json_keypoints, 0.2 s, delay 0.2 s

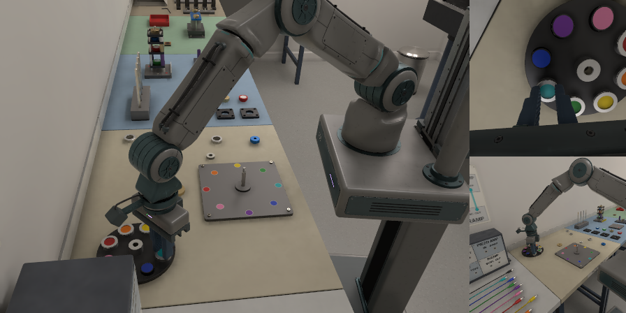R 544 357 881, 1 1 -100, 79 -62 0, 18. Base. Camera 414 880 1490, 0 -81 -58, -100 -3 5
{"arm": {"points": [543.6, 356.0, 1001.3, 529.3, 368.7, 881.3, 559.5, 344.9, 881.3]}, "base": [0.0, 0.0, 0.000]}

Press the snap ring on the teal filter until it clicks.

{"arm": {"points": [547.3, 345.8, 1019.1, 531.8, 358.6, 899.2, 561.5, 334.4, 898.9]}, "base": [0.1, 0.0, 0.001]}
